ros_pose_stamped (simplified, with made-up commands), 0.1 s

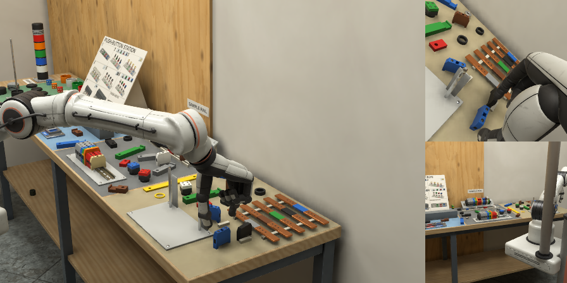R 360 -722 867, 0 0 -100, 98 -18 0, 40, tips 22 24 176, 22 109 178, 9 62 105, -14 57 93, -31 55 85. Base. Camera -709 -1437 1532, 77 53 -34, 57 -82 0
pose: {position: {x: 0.3597, y: -0.7215, z: 0.8668}, orientation: {x: 0.767, y: 0.642, z: 0.001, w: 0.002}}
gripper: {position: 0.0402}
thumb: {thumb_x: 0.0218, thumb_y: 0.0239, thumb_z: 0.1763}
index: {index_x: 0.0216, index_y: 0.1090, index_z: 0.1781}
middle: {middle_x: 0.0089, middle_y: 0.0619, middle_z: 0.1055}
ring: {ring_x: -0.0137, ring_y: 0.0572, ring_z: 0.0933}
little: {little_x: -0.0306, little_y: 0.0552, little_z: 0.0847}
base: {forward: 0.0000, left: 0.0000, turn_left: 0.000}

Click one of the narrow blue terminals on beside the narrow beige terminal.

pose: {position: {x: 0.3592, y: -0.7207, z: 0.8548}, orientation: {x: 0.767, y: 0.642, z: 0.001, w: 0.002}}
gripper: {position: 0.0404}
thumb: {thumb_x: 0.0218, thumb_y: 0.0238, thumb_z: 0.1763}
index: {index_x: 0.0216, index_y: 0.1088, index_z: 0.1781}
middle: {middle_x: 0.0089, middle_y: 0.0619, middle_z: 0.1056}
ring: {ring_x: -0.0137, ring_y: 0.0571, ring_z: 0.0926}
little: {little_x: -0.0303, little_y: 0.0552, little_z: 0.0848}
base: {forward: 0.0001, left: -0.0001, turn_left: 0.000}
